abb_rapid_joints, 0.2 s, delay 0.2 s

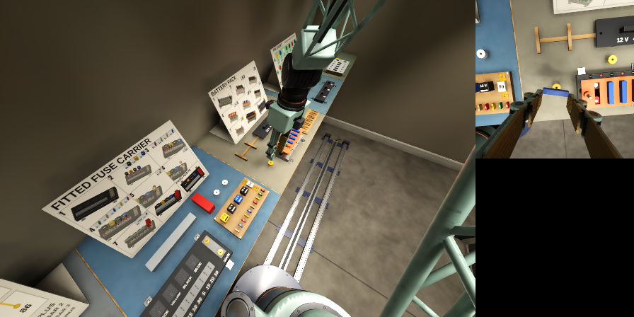R joints -37 25 123 1 32 -40, 506 366 973, -1 0 -100, 97 -23 -1, 57. Torso joints 92. Base. Camera 41 252 1513, 50 34 -80, 57 -82 0
MoveAbsJ [-37.3,25.3,123.2,1.0,32.0,-40.5], vmax, fine, tool0;
g_MoveTo 56.7;
Set_torso [92.1];
Set_base [0.0,0.0,0.0];

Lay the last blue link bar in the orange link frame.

MoveAbsJ [-34.9,25.5,118.8,0.5,35.8,-4.2], vmax, fine, tool0;
g_MoveTo 47.9;
Set_base [-0.2,0.0,0.0];
